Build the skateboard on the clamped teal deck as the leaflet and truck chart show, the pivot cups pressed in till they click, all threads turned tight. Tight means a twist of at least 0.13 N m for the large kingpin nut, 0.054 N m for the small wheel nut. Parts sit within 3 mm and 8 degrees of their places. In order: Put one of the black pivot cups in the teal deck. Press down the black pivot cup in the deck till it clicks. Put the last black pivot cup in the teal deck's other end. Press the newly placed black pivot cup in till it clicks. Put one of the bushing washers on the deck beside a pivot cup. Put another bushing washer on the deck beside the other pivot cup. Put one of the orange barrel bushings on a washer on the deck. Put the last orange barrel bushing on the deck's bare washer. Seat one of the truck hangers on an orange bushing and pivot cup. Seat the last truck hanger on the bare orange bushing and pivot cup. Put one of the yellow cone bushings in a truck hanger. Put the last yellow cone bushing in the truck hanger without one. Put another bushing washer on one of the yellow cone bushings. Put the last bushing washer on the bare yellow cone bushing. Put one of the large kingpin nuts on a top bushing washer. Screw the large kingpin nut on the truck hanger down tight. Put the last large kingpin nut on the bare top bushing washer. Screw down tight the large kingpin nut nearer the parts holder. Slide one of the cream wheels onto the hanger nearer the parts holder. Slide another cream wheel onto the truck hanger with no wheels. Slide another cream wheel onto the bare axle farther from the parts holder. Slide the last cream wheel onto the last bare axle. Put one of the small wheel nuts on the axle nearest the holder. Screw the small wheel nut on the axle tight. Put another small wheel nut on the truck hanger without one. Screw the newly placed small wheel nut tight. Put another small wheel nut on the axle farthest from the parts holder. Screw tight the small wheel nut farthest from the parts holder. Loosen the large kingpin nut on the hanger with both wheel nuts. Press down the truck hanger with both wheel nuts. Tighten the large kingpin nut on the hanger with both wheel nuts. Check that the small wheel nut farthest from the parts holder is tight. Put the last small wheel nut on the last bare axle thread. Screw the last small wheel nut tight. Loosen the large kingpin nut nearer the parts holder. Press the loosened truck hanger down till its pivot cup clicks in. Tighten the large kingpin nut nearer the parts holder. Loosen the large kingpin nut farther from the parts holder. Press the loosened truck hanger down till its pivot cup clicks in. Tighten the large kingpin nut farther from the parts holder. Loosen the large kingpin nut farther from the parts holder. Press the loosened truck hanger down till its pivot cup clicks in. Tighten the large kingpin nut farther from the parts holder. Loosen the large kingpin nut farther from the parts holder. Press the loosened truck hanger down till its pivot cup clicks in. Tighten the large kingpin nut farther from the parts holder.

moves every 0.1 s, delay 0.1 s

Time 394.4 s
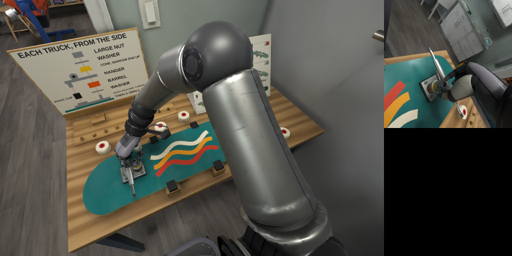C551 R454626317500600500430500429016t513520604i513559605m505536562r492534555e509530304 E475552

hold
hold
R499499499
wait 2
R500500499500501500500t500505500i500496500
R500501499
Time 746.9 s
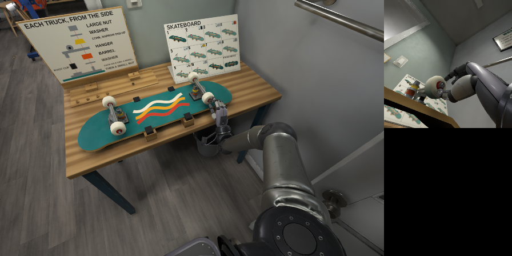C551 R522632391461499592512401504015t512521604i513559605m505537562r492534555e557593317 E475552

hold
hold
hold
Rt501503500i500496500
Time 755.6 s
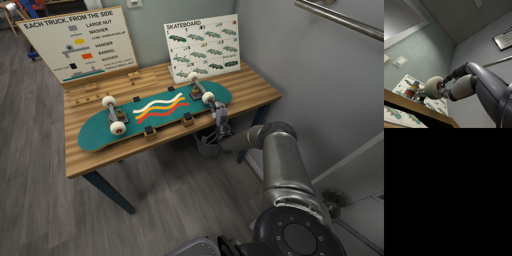C551 R522631391461499592519402507009t510523604i513552605m506538553r492535548e557593317 E475552

Ri500502500m500499506r500499505
Rm500500504
Rt501500500m500501503r500500503
Rm500500502
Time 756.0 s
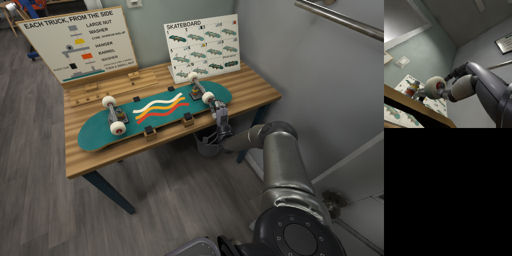C551 R522631391461499592515401506014t512521604i512558605m506537559r492534554e557593317 E475552

R499499499502500495500m499500503
R500499499506500487500
R500499500507500484500
R500499500505500488500
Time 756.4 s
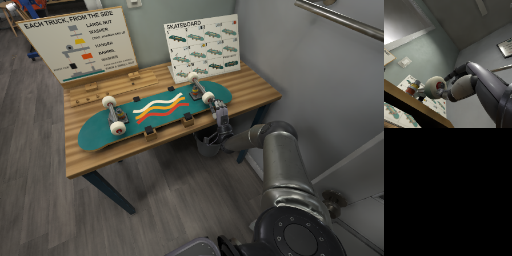C551 R522631391461499592507400502014t512521604i513558605m505537562r492534556e557593317 E475552

hold
R500499499501500498500
hold
hold
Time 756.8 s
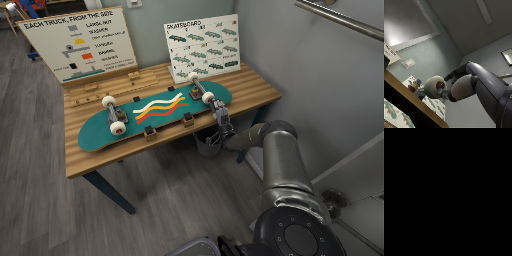C551 R522631391461499592500400499014t512521604i513558605m505537562r492534556e557592317 E475552

R499499500500500501500t500504500i500495500
R498499501499500503500
Rt500504500i500494500
R498499500499500503500t500504500i500494500
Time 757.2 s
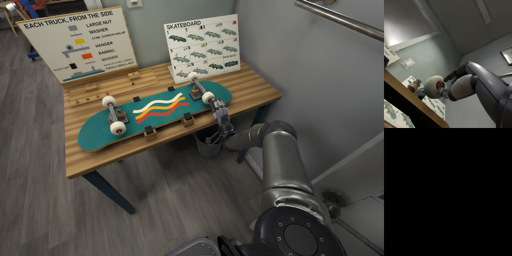C551 R522631391461499592501400500009t513524604i513554606m505537562r492534556e557593317 E475552

R499499500499500502500i501494500
R499499499499500503500t500504500i501494500
R500499499498500505500t500499500i501494500
R500499499497500508500t501508498i502490497m500500499r500500499e504503497
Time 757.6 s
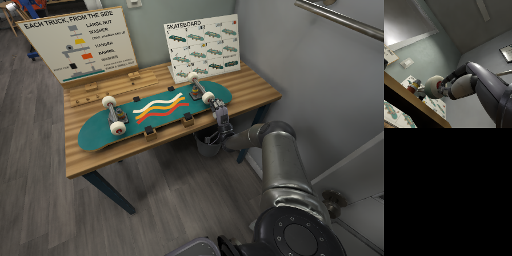C551 R522631392461499592504400501005t512526605i513549606m505537562r492534556e556593317 E475552

R500499500496500509500t502518493i503482491m501500497r500500497
R501500500496500509500t503526489i504476486
R501500500497500507500i503477487m500500497
Ri501476488m500500497r500500498
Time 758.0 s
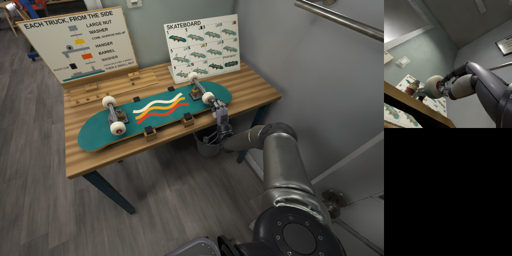C551 R522632392461499592514401505002t512528604i516547605m506537560r492534553e557594317 E475552

R500499499499500502500t504524490r500500498
Rt505524490i504476488m500500497r500500498
hold
Rm500500498r500500498
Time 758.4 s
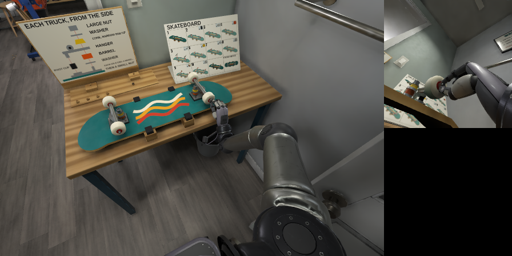C551 R523632392461499592517402507002t511528604i514547606m505537557r492534551e558594317 E475552

Rm500500498r500500498
hold
Rt505519493i504482492r500500499
R500499499501500497500t501507498i501493498r500500501
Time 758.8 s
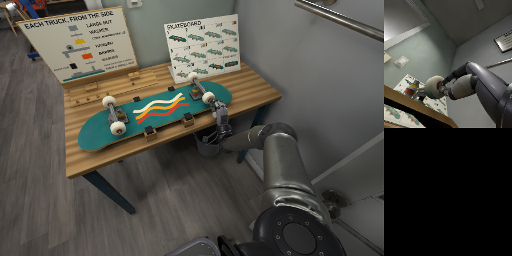C551 R523632392461499592517402507002t511528604i513547606m505537555r492534549e558594317 E475552

R500499499503500493500t500499500i500501500m500500501
R500499499504500490500t500498500i500502500
R500499498505500489500t500497500i500503500
Rt500496500i500504500
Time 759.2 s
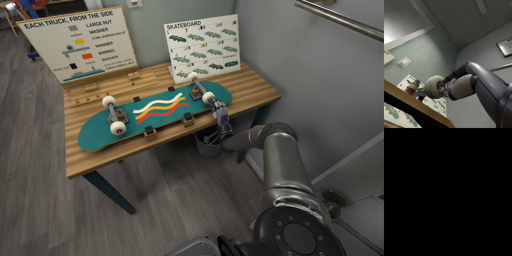C551 R523632392461500592510401504005t511526604i513550606m505537555r492534550e558594317 E475552

R500499498502500496500t500493500i499510499m500499503r500500502
Rt501496500i499508499r500500504
Rm500499504r500500504
Ri500501500m500499503r500500503
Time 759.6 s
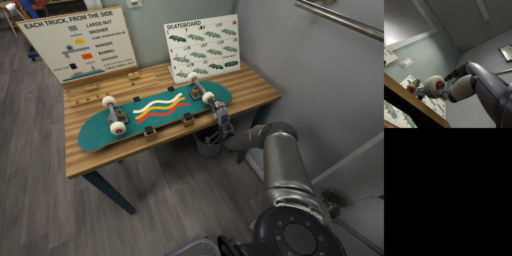C551 R523632391461499592505400501014t512520604i513558605m505536558r492534553e558593317 E475552

R499499499r500500502
R500499498498500506500m500500502
R501499495493500516500
R502499493489500526500
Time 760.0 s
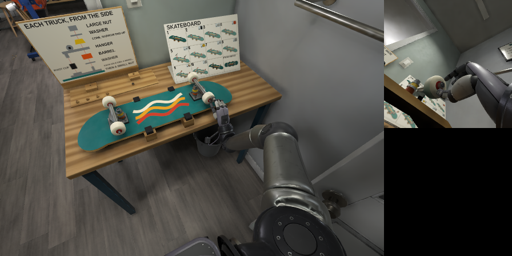C551 R523632391461499592508400502014t512520604i513558605m505536561r492534555e558593317 E475552

R502499491487500531500m500501501
R502499492489500528500
R501499495493500518500m500501501
hold
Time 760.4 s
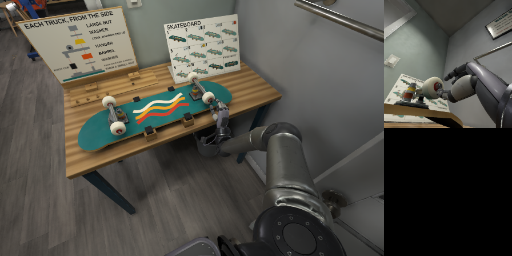C551 R524632389461499592539409516015t512520604i513558605m505536562r492534555e560593316 E475552

hold
hold
R502495494
R504488489
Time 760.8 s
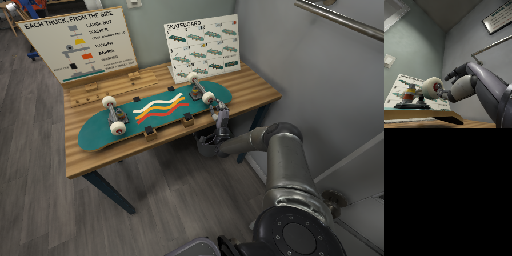C551 R524632389461499592542411517015t512520604i513558605m505537562r492534555e560593316 E475552

R505474488
R504460490
R502446494
R500437496e537465484
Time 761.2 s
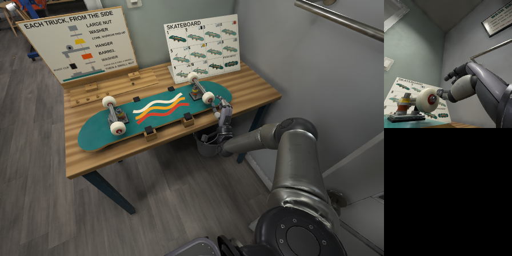C551 R525623386461499592542411517015t512520604i513558605m505537562r492534555e566587315 E475552

R499432498e538469479
R499431498
R500430498
R499433498
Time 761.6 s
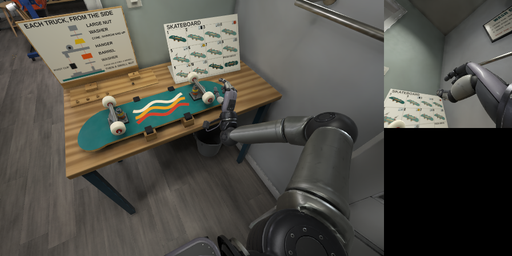C551 R525601385461500592542411517015t512520604i513558605m505537562r492534555e578577310 E475552

R499452498
hold
R499491499
hold
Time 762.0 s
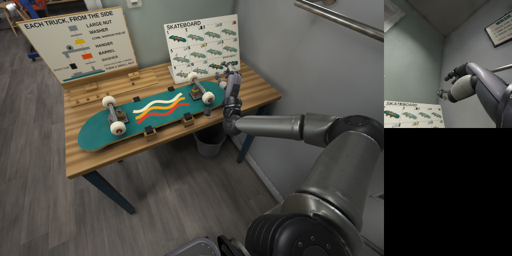C551 R525586385461499592542411517015t512520604i513558605m505537562r492534555e585572304 E475552

hold
hold
B503501500
B512502500
B524504500
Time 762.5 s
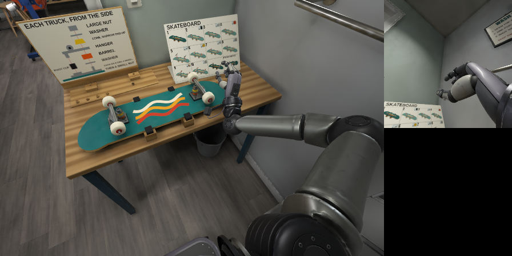C551 R525586385461499592542411517015t512520604i513558605m505537562r492534555e585572303 E475552

B537507500
B547510500
B556511501
B562512501
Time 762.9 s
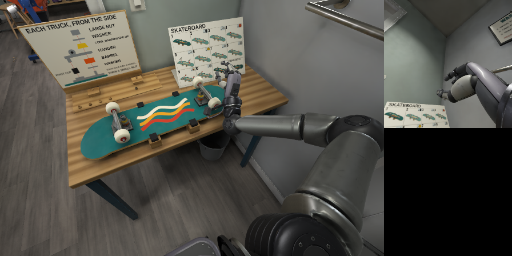C551 R525586385461499592542411517015t512520604i513558605m505537562r492534555e584572304 E475552

B565512500
B564513500
B562512500
B557511501
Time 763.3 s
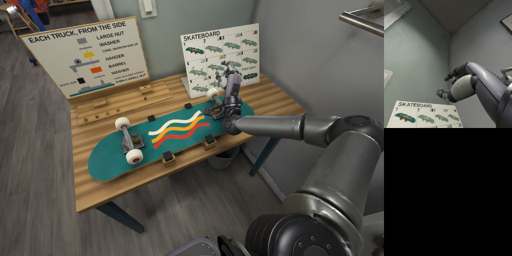C551 R525586385461499592542411517015t512520604i513558605m505537562r492534555e585572303 E475552

B549509501
B538508500
B527505500
R501497496 B514503500
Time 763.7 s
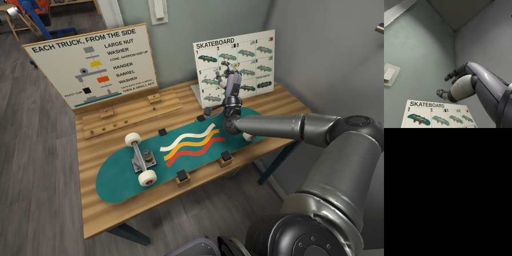C552 R526586385461500592542411517015t512520604i513558605m505537562r492534555e586572302 E475552

hold
hold
hold
hold
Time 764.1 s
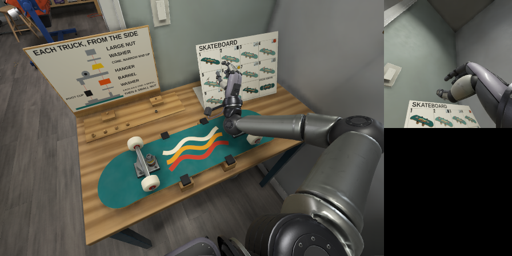C551 R526586385461499592542411517015t512520604i513558605m505537562r492534555e585572303 E475552

hold
hold
hold
R500500498500501498500i500501500
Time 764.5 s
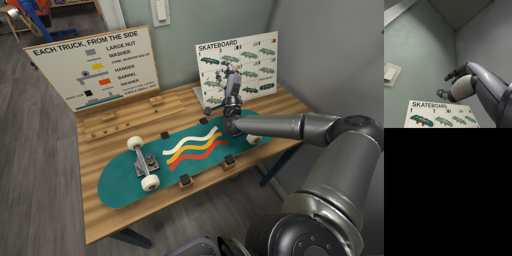C551 R526586385461499592542411517015t512520604i513558605m505537562r492534555e585572303 E475552

R502505494500507489500
R505512489499512478500
R507516485496514470500
R509519483492511466500
